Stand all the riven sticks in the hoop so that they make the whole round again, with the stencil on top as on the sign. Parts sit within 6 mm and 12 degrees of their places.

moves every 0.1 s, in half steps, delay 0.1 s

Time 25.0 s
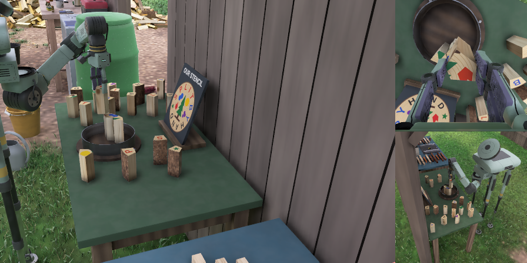C526 R408632608501600500437500578044e363606679

R486504484498514501500e489484498
R494502494e491490499
R499502498500500500500
hold
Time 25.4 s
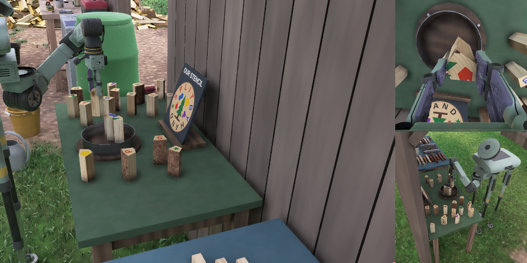C526 R405633605500600500446500584044e363604678

hold
R498508501502500499500
R498520501
R500534500
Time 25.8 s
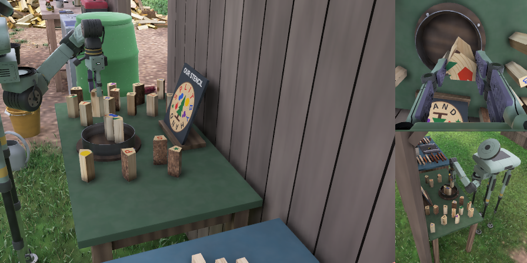C526 R405634605500600501447500585044e363605678

R500546500
R500562500
R500574500
R503578501e500530511
